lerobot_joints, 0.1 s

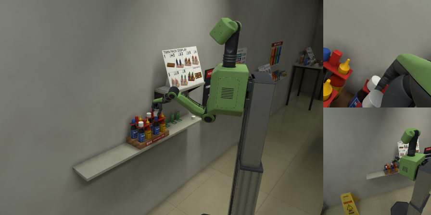R joints 6 22 123 -87 35, 506 -291 208, 17 -3 -98, 87 -47 17, 19, tips 15 22 124, 15 67 126, 6 45 65, -10 42 58. Torso joints 822. Base. Camera 81 1209 844, 23 -91 -36, -97 -25 2
{"j1.pos": 6.4, "j2.pos": 22.1, "j3.pos": 122.6, "j4.pos": -87.1, "j5.pos": 35.2, "grip.pos": 19, "thumb_x.pos": 15.1, "thumb_y.pos": 22.4, "thumb_z.pos": 124.3, "index_x.pos": 14.9, "index_y.pos": 67.2, "index_z.pos": 125.9, "middle_x.pos": 6.5, "middle_y.pos": 44.7, "middle_z.pos": 65.2, "ring_x.pos": -9.7, "ring_y.pos": 41.9, "ring_z.pos": 58.1, "t1.pos": 821.9, "forward.pos": 0.0, "left.pos": 0.0, "turn_left.pos": 0.0}

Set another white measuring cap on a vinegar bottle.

{"j1.pos": 4.5, "j2.pos": 22.0, "j3.pos": 120.9, "j4.pos": -83.4, "j5.pos": 35.0, "grip.pos": 3, "thumb_x.pos": 15.3, "thumb_y.pos": 28.7, "thumb_z.pos": 123.2, "index_x.pos": 15.7, "index_y.pos": 60.5, "index_z.pos": 124.6, "middle_x.pos": 6.5, "middle_y.pos": 44.8, "middle_z.pos": 64.7, "ring_x.pos": -9.7, "ring_y.pos": 41.9, "ring_z.pos": 58.2, "t1.pos": 821.9, "forward.pos": -0.2, "left.pos": 0.0, "turn_left.pos": 0.0}
